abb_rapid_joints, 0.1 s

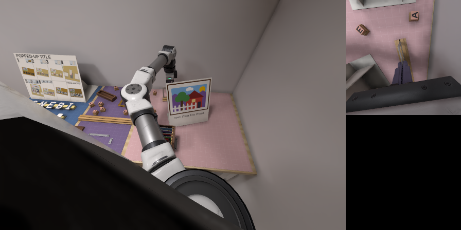R joints -60 91 91 55 88 91 -116, 801 359 107, -2 -2 -100, 86 52 -3, 1. Torso joints 643. Base. Head 28 51. Camera 237 36 626, 55 29 -78, 47 -88 0
MoveAbsJ [-60.0,91.2,90.7,54.6,87.6,91.3,-115.6], vmax, fine, tool0;
g_MoveTo 0.8;
Set_torso [643.0];
Set_base [0.0,0.0,0.0];
Set_head [28.2,51.5];

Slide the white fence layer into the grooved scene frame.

MoveAbsJ [-59.8,93.4,89.7,54.1,86.5,93.4,-115.5], vmax, fine, tool0;
g_MoveTo 0.0;
Set_base [0.0,0.2,0.0];
